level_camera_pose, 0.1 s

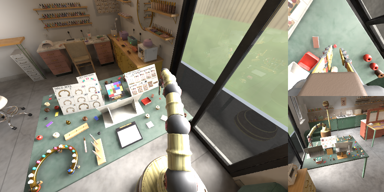R 203 854 874, 0 100 0, 98 0 -20, 28. Base. Camera 950, 0 72 69, 100 0 0
R551713468500600500598500480028 B500500500

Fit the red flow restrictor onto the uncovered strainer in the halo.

R551718468500600500598500480028
